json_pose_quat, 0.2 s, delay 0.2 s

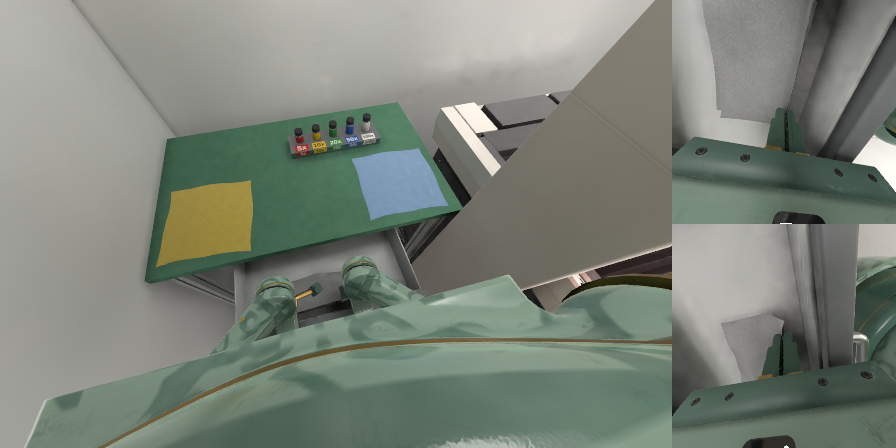R 239 -100 679, 1 -1 -100, -100 0 -1, 2. L 238 84 676, 0 1 -100, -100 0 0, 2. Base. Camera 130 -16 1352, 46 -12 -88, -24 -97 0
{"right": {"position": [0.239, -0.100, 0.679], "rotation": [0.003, 0.707, -0.707, 0.006], "gripper": 0.002}, "left": {"position": [0.238, 0.084, 0.676], "rotation": [0.003, -0.708, 0.706, 0.003], "gripper": 0.002}, "base": [0.000, 0.000, 0.000]}

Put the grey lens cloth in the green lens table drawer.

{"right": {"position": [0.239, -0.100, 0.678], "rotation": [0.003, 0.707, -0.707, 0.007], "gripper": 0.017}, "left": {"rotation": [0.004, -0.708, 0.706, 0.004], "gripper": 0.013}}
